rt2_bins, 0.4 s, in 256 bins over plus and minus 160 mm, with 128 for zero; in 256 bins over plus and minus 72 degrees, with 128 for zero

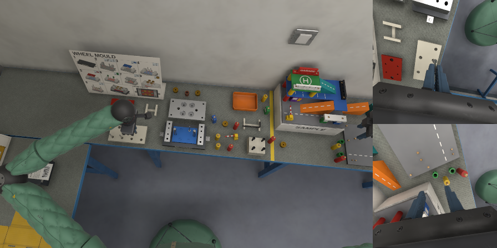R 643 -800 172, 0 0 -100, -96 28 0, 44. L 657 232 175, 0 0 -100, -99 10 0, 5. Base. Camera 280 -7 1248, 35 0 -94, 0 -100 0

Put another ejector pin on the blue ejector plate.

0 128 128 128 128 128 128 154 126 57 129 128 128 128 255 128 128 128
